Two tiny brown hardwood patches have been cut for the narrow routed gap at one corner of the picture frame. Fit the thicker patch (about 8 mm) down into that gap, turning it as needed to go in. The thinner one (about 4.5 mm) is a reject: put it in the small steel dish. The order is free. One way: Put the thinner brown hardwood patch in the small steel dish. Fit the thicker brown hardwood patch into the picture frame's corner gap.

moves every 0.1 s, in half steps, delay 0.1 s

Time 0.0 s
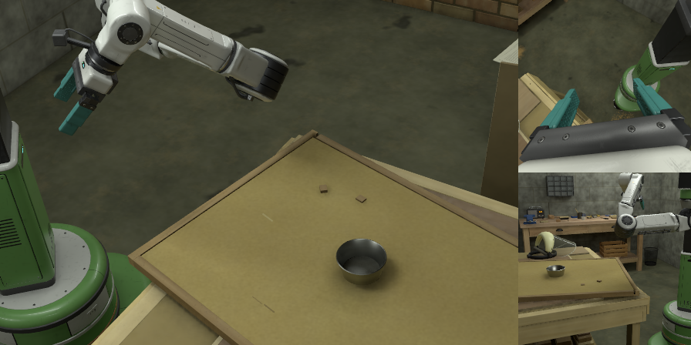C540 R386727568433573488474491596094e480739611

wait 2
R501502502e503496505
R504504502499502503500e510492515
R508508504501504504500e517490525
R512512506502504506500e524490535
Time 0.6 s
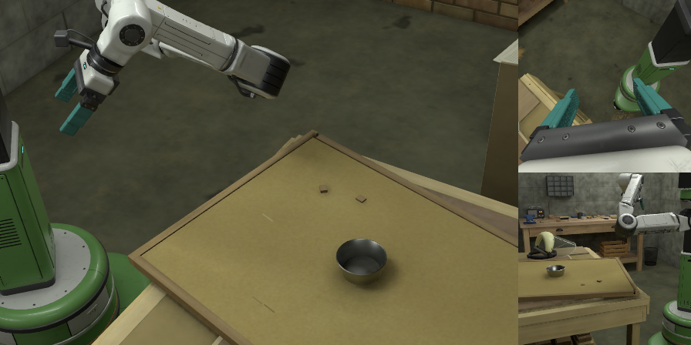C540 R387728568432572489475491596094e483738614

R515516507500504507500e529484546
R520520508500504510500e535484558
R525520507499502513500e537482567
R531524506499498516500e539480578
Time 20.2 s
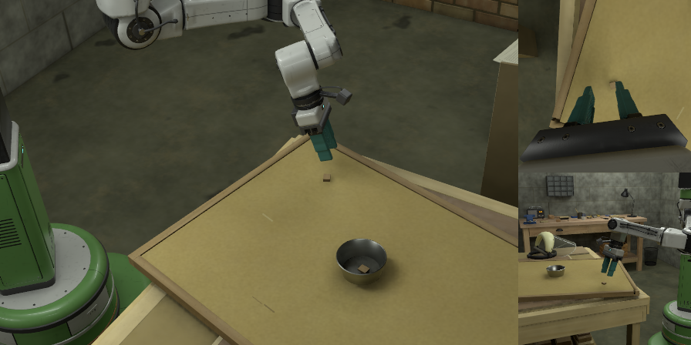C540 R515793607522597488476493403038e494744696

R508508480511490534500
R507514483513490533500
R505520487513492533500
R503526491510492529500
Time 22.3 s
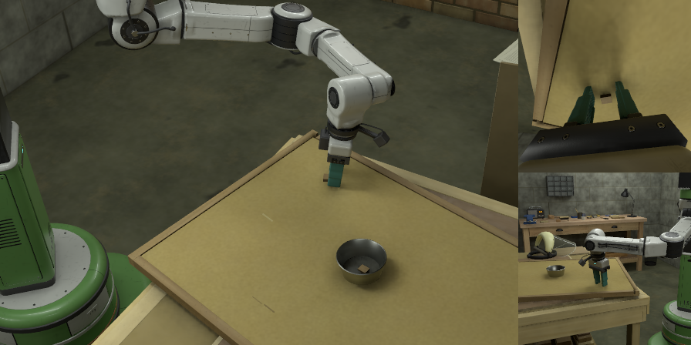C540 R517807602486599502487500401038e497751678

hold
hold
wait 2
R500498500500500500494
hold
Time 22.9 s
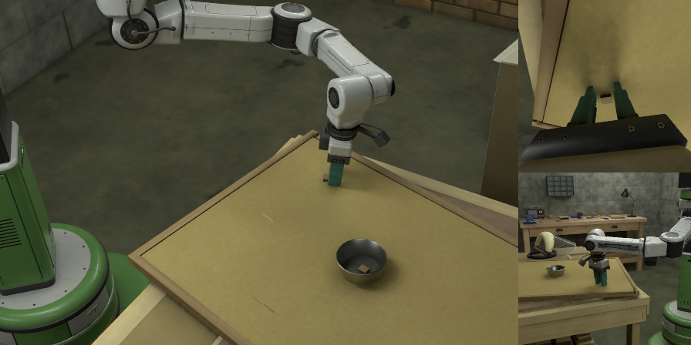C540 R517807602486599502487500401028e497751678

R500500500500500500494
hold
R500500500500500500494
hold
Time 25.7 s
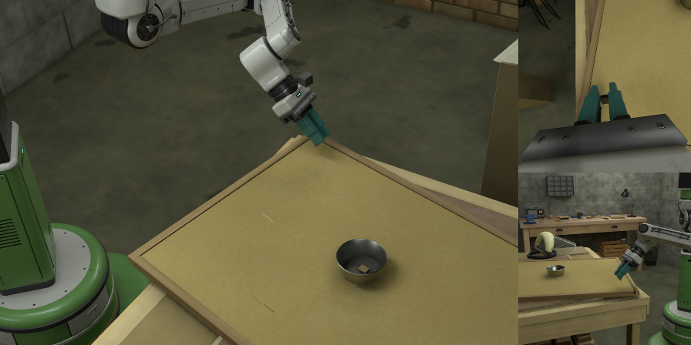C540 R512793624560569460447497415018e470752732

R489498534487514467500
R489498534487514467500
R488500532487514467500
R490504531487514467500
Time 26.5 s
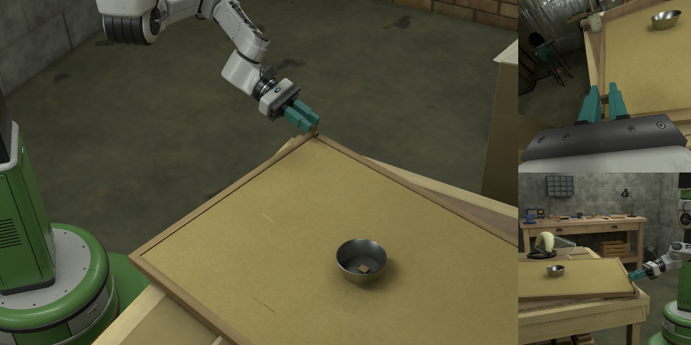C540 R508794637573526437433512427018e430767750

R495512511495508482500
R496510505496506491500
R498510501498502494500
R500510500499500498500
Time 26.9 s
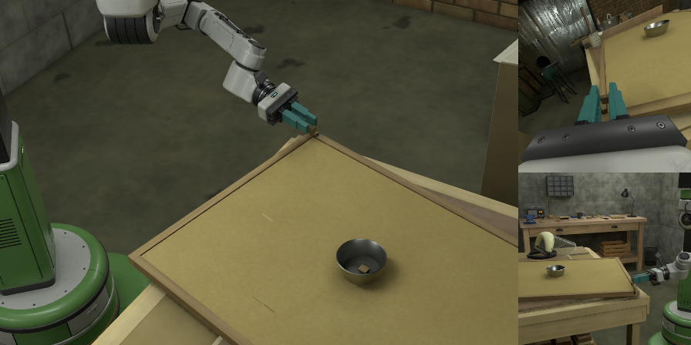C540 R507796639572514432430517430018e422773750

R500506500
R500506500
R500504500
R500502500
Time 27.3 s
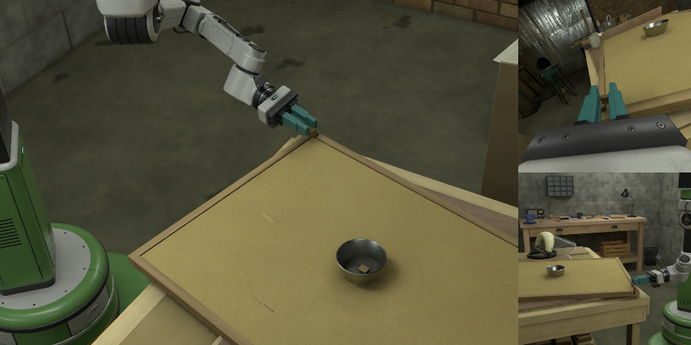C540 R507798639572514432431517430018e422774749

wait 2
R500500500
R498502501
R499506503
R499508503
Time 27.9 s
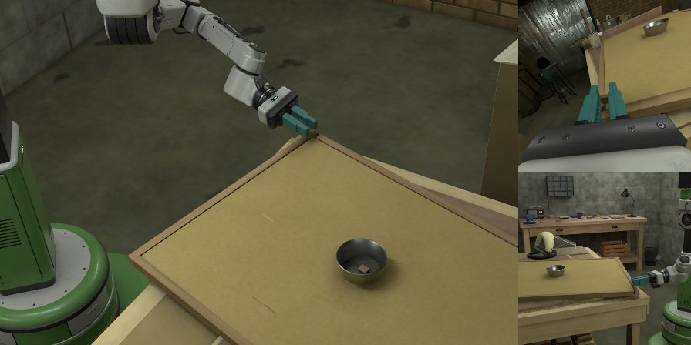C540 R506799639572514432431517430018e421774749

R498508501
hold
R500502500
R498502501504500502500
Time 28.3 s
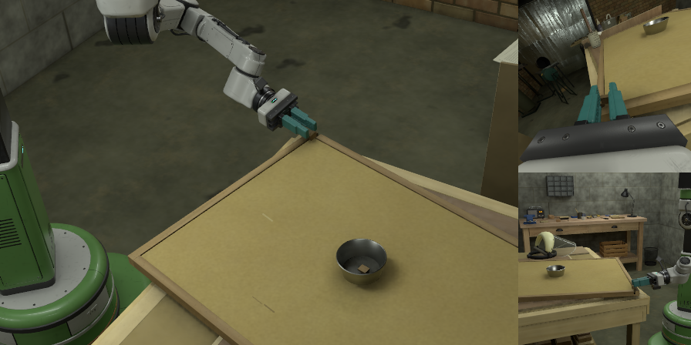C540 R506800639572514432431517430018e420775749

R498500501506500505500
R502500503507498510500
R505500507506498513500
R507500507501498516500
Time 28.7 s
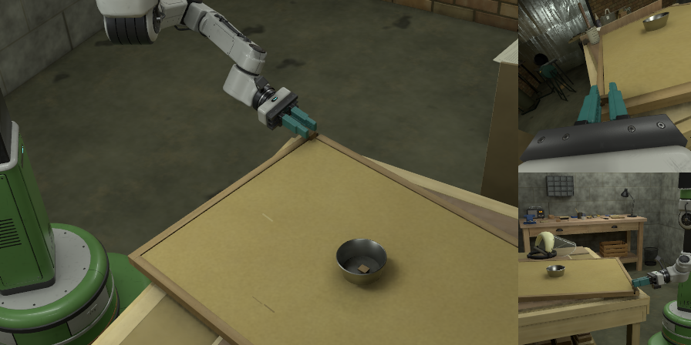C540 R507800640572520433430516430018e426768751

R507500507499498520500
R507500507499498520500
R507500507498500518500
R509500506499500516500e527460503
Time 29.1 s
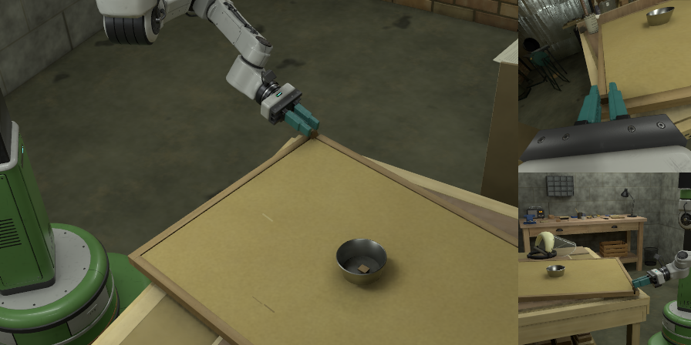C540 R508800641569530434429506429018e433758753

R509500506502500513500e526462502
R507500507503502508500
R508500509501502504500
R506500505497500499500
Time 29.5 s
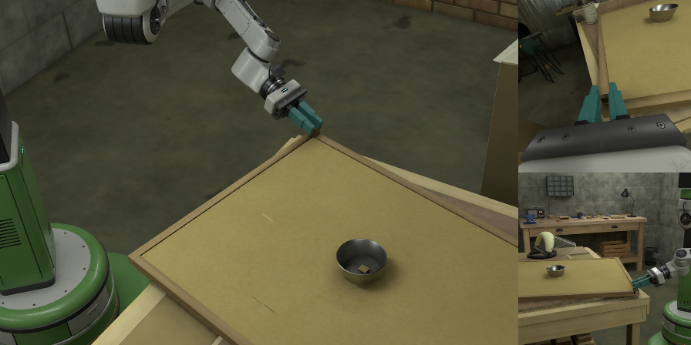C540 R510801643566536434429501430018e437751753

R502502503490500492500
R498504501486500487500
R497504499485500486500
R497508499485500486500
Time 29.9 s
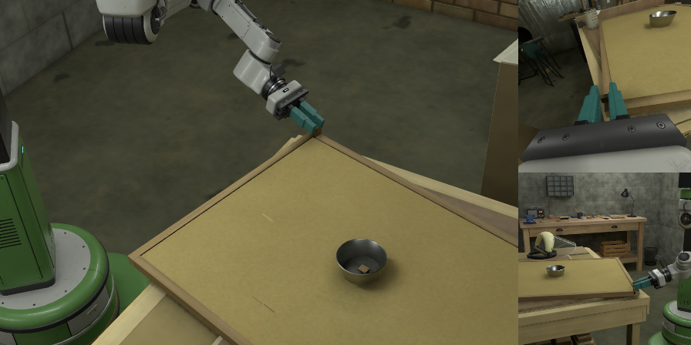C540 R511801643568527431429500430018e429762753

R497510499486500487500
R500500500501500502500
R502500499507500507500
hold
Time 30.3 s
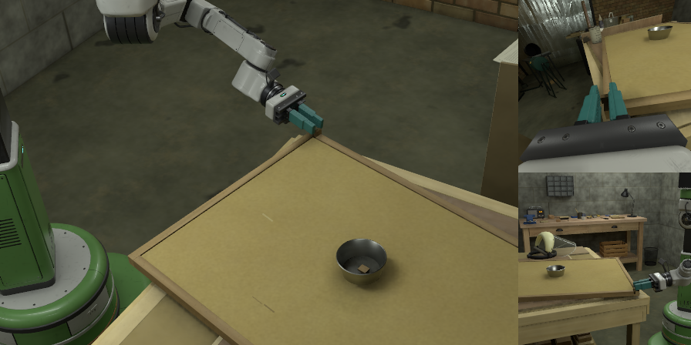C540 R511801643569520430429500430018e426765752

hold
hold
hold
hold
R498498501495500496500
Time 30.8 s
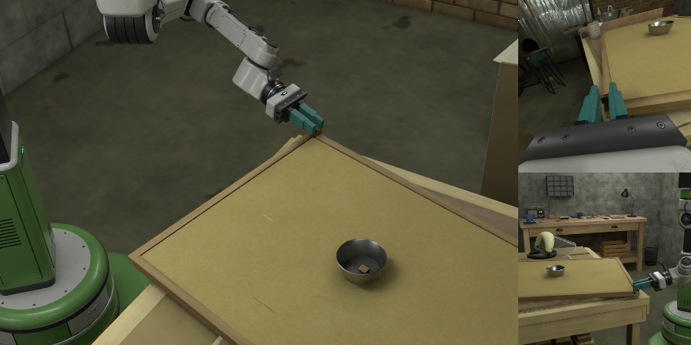C540 R511801643569521430429500430018e426765752

R497496502492500491500
R498500501490500490500
R498504501493500493500
R498508501495500496500
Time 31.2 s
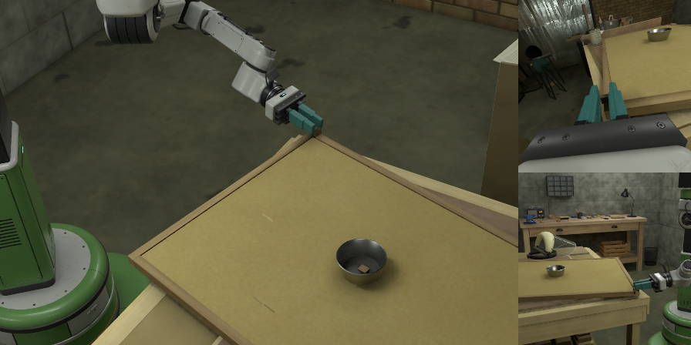C540 R510801644570512429429500430018e420772750

R499510498499500498500
R498510497500500500500
R500498500
hold
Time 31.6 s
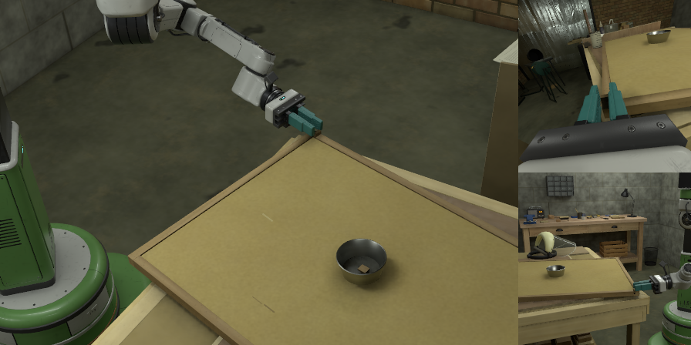C540 R510801643570510429429500430018e419774749

hold
hold
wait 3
R500500500502500503500
R502500499506500505500
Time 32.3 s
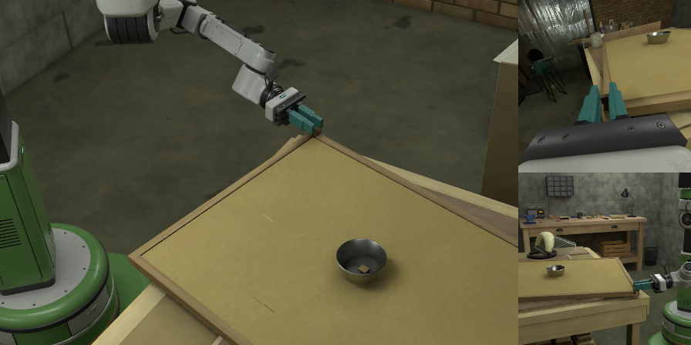C540 R510801644570511429429500430018e420773750

R501500497506500505500
R499500498503500505500
R500502500502500503500
R500504500
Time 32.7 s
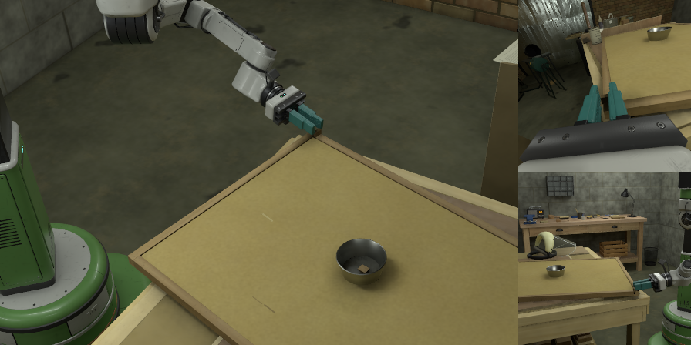C540 R510801643569516429429500430018e423769751

R500504500
R500506500
R499506498499500498500
R499506498
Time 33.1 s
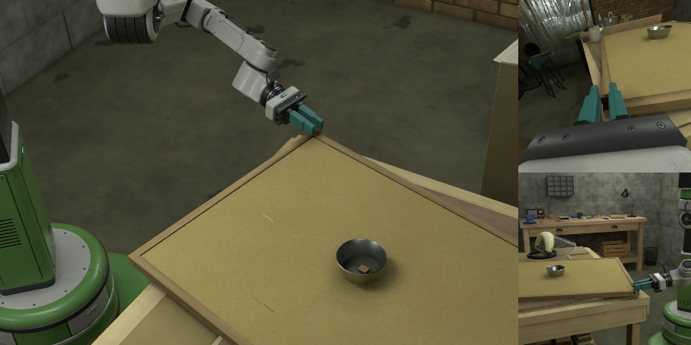C540 R510802643569516430429500430018e422770751

hold
hold
hold
R498500497
R495500496
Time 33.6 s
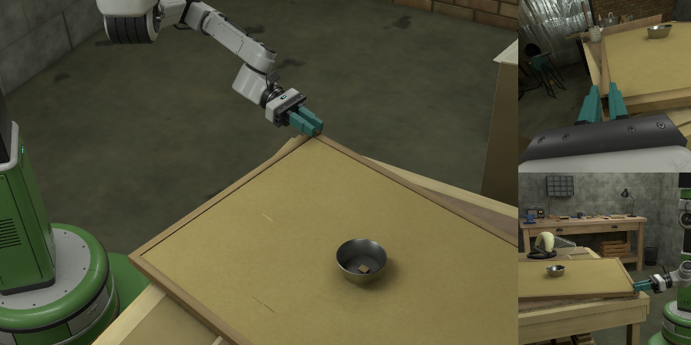C540 R510803643569515429429500430018e422771750

hold
hold
R499500498500500500511
hold
hold
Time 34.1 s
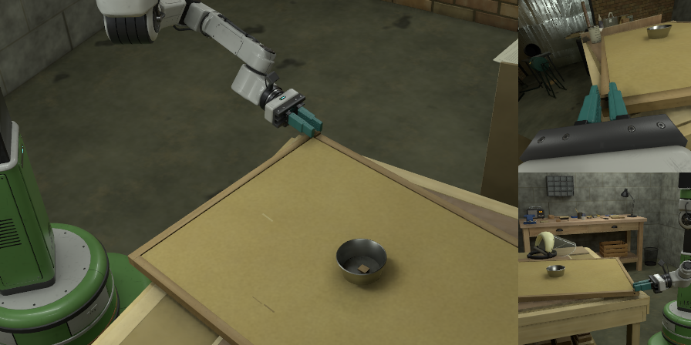C540 R510803643570515430429500430018e422772750

hold
hold
R500498500
R502498499499500503500
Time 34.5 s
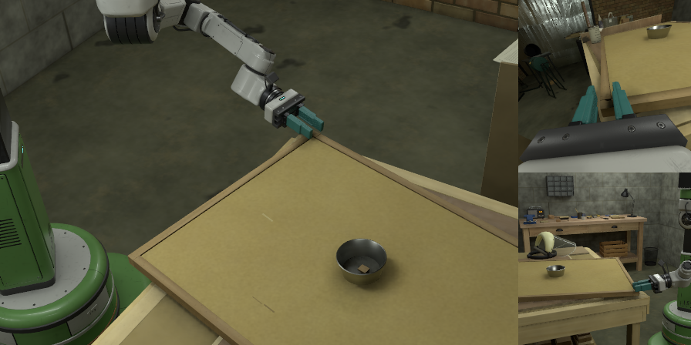C540 R510803643569515430429500430029e422772750

R507502495501500512500
R510504493504500519500
R507504493505502525500
R500502493506502523500
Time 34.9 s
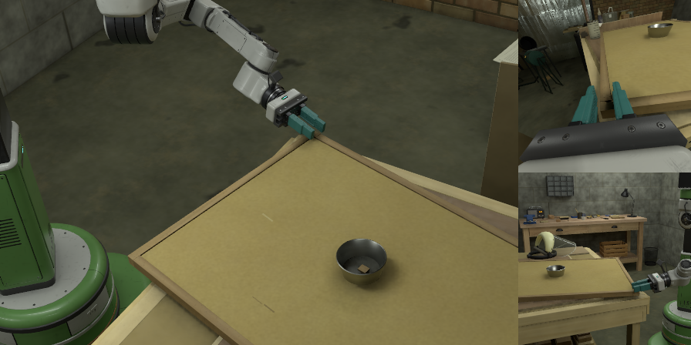C540 R511803642567523430429494430029e431763752

R498500494505500514500
R497500495
hold
hold
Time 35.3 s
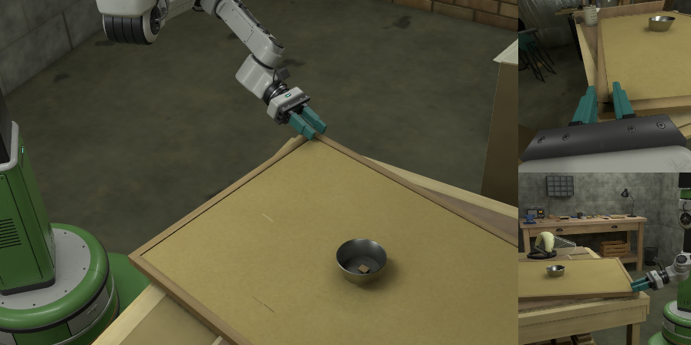C540 R511804641565531430429490430029e435758752

R501498502504502502500
R502494503507502503500
R502486503507500503500
R499482503506500501500e508476502
